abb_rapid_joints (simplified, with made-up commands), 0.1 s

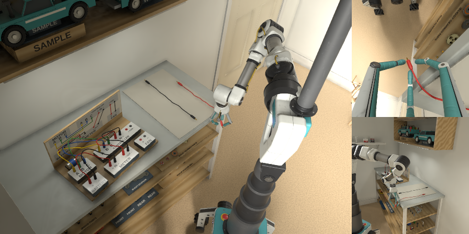R joints 61 87 -123 137 35 -69 104, 200 -436 756, -10 -24 -97, 82 -57 5, 32, tips 0 -22 200, 20 11 199, -20 11 199. Torso joints 419. Base. Camera 284 821 2107, 9 -67 -73, -98 -19 4
MoveAbsJ [60.8,87.3,-122.8,136.7,35.4,-69.0,104.0], v10, fine, tool0;
g_MoveTo 31.9;
Set_thumb [0.0,-22.5,199.8];
Set_index [19.5,10.7,199.4];
Set_middle [-19.6,10.9,199.3];
Set_torso [419.1];
Set_base [0.0,0.0,0.0];

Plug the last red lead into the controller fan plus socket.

g_MoveTo 30.4;
Set_thumb [0.0,-19.5,199.8];
Set_index [17.7,10.1,199.3];
Set_middle [-17.4,9.9,199.4];
Set_base [-0.1,0.0,0.0];
